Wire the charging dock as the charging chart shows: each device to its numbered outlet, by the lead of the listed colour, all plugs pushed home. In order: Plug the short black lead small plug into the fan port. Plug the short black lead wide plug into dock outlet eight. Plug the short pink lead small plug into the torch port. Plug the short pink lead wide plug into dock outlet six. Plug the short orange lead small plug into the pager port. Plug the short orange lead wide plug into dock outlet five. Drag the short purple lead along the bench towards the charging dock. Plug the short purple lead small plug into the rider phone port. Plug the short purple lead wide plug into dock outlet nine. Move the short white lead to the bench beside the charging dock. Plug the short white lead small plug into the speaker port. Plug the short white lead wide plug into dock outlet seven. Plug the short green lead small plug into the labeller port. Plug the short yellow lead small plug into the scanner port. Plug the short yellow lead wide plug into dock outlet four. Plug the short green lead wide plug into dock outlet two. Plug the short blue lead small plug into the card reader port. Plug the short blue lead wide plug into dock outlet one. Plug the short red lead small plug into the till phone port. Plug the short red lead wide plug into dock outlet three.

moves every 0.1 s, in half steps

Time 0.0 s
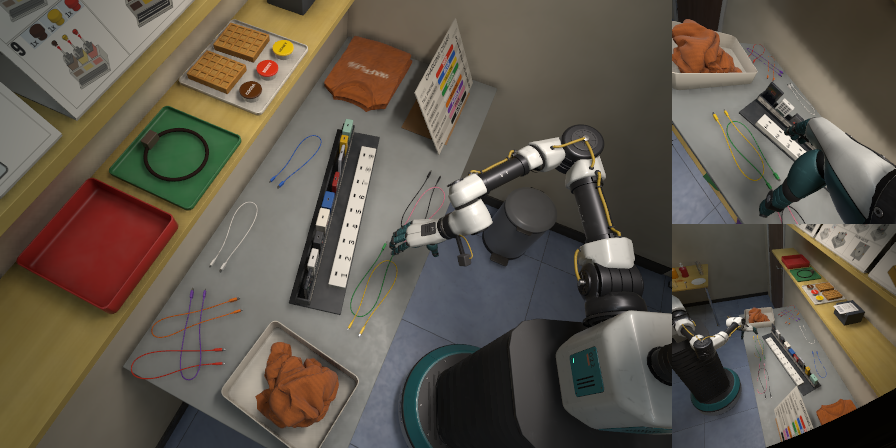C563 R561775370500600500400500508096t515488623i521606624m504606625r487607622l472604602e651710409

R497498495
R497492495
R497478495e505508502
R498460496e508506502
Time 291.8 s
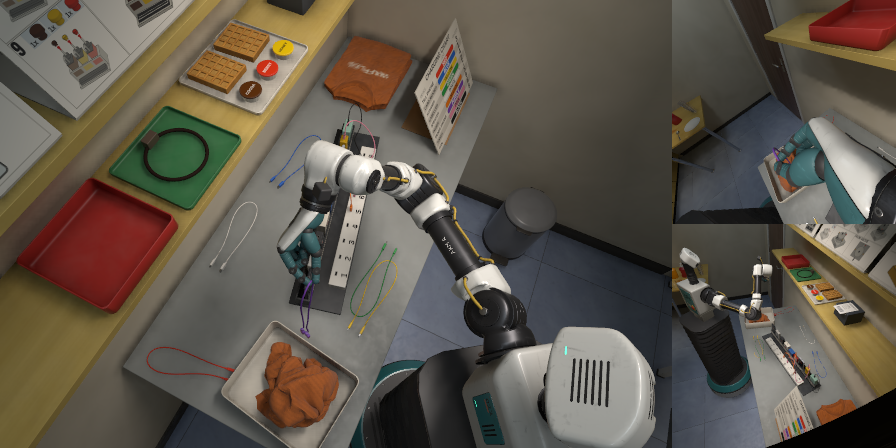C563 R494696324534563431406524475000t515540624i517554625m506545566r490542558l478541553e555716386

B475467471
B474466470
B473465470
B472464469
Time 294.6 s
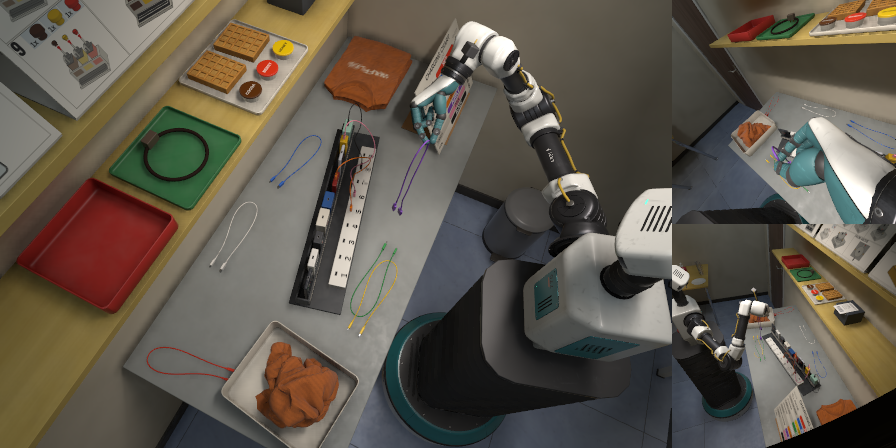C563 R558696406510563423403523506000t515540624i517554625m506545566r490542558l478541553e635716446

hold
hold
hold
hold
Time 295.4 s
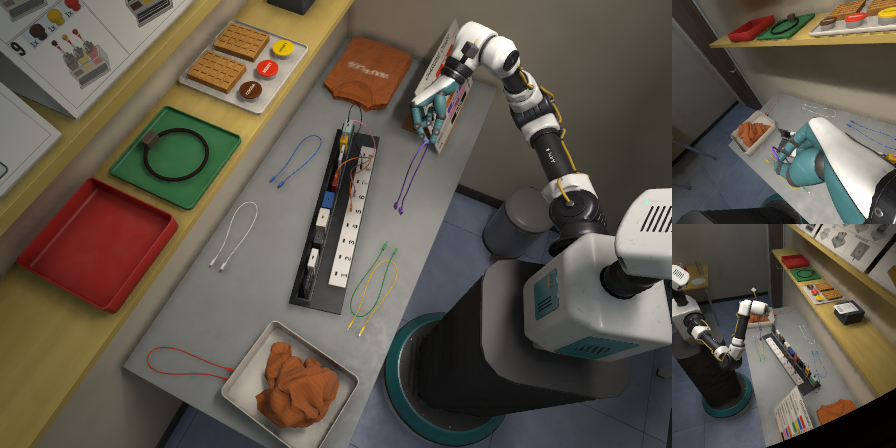C563 R558696406510563423403523506000t515540624i517554625m506545566r490542558l478541553e635717446

hold
hold
hold
R500520500513482508500
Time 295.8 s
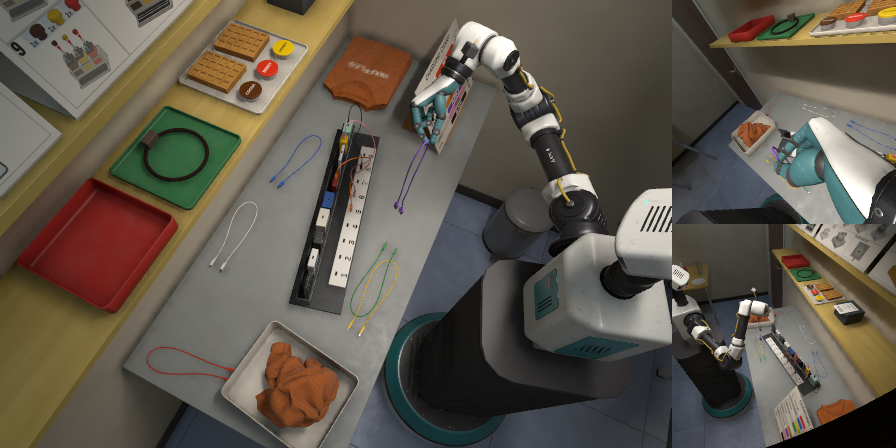C563 R558696406511564424403523506000t515540624i517554625m506545566r490542558l478541553e635716446

R502546503525464516500
R502564503530450520500
R505568504531446522500i501494498
R507570502530442523500m500500499l501500500
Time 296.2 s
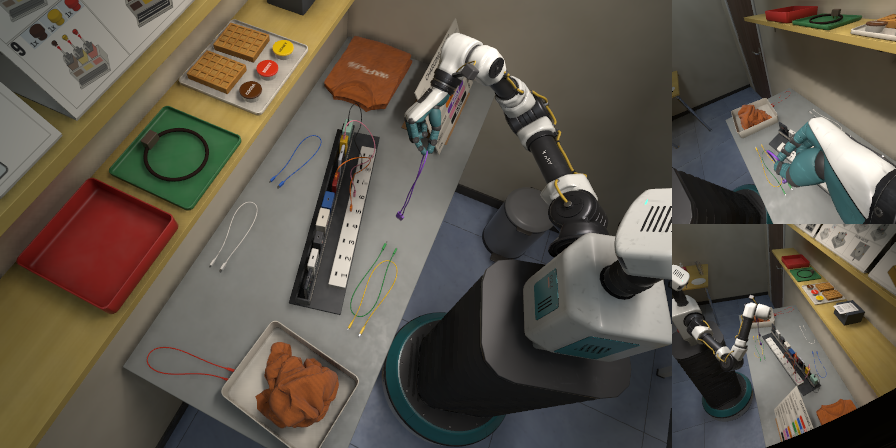C563 R559710408523580444404511476000t515540624i517554625m506545566r490542558l478541553e633720445

R508572504530440523500
R507572502525438524500
R508572504522438523500
R510572503520438523500
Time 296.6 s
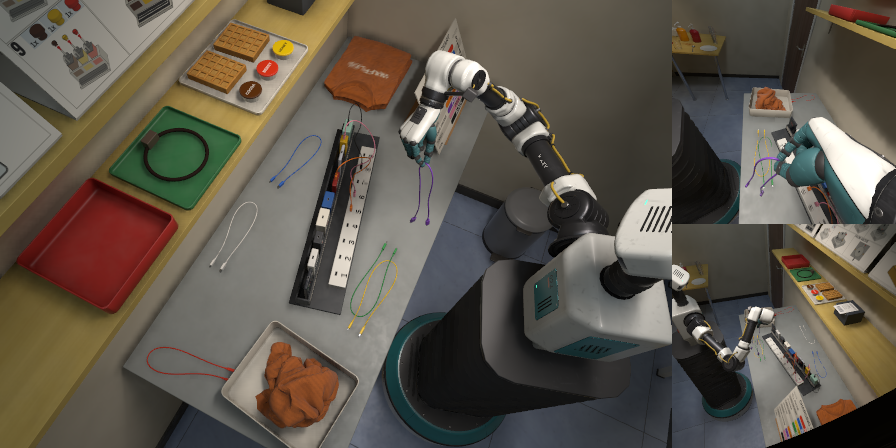C563 R561725411528591470421504439000t515540624i517554625m506545565r490542558l478541553e631726444

R511570504518436524500
R511570504515436524500m500500501
R509572506511436522500
R509576506506440521500
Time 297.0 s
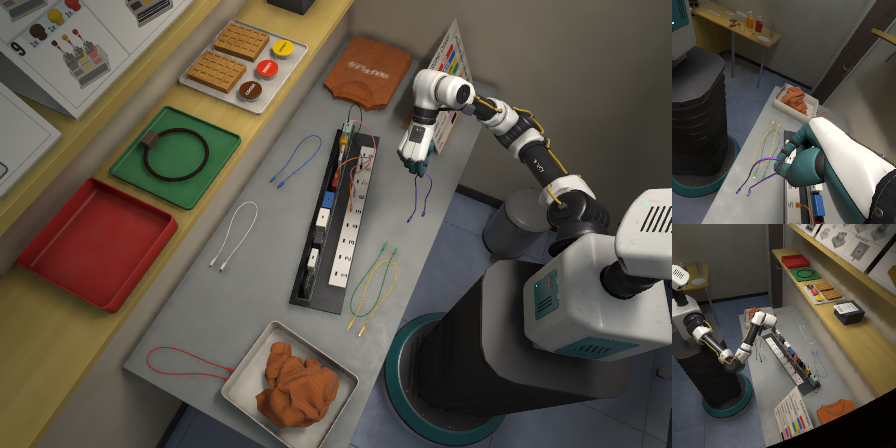C563 R563741413522597489454501411000t515540624i517554625m506545566r490542558l478541553e630732442

R509578506500448517500
R509580508492470509500
R503580508486488501500
R502566509485500496500
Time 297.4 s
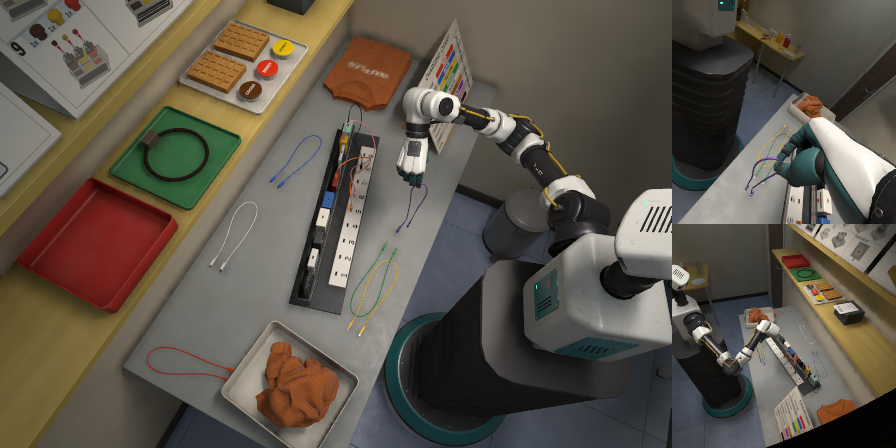C563 R564757415519597486471492405000t515540624i517554625m506545566r490542558l478541553e633738441

R500546507490502497500t500506498m500500499
R502532509494504499500
R503532510494504499500
R506532515496504498500
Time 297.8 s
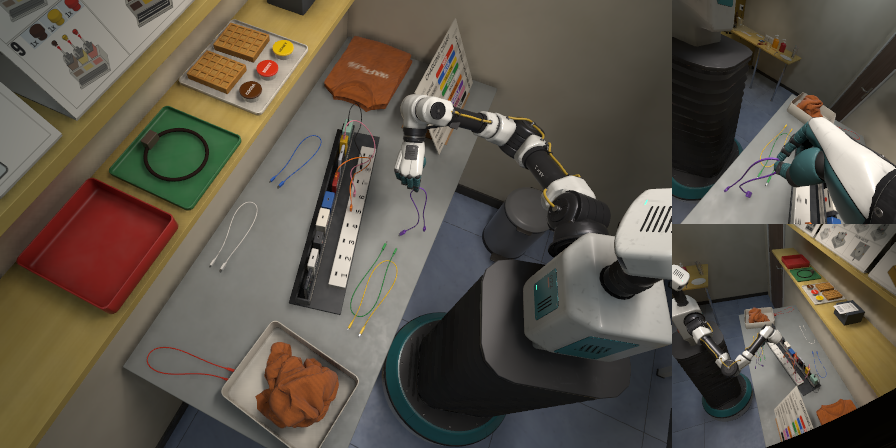C563 R565765417520596481469488406000t515540624i517554625m506545566r490542558l478541553e635739441

R507534522497506500500
R510542543501508502500
R514550562504512502500m500500501
R519554576507514502500
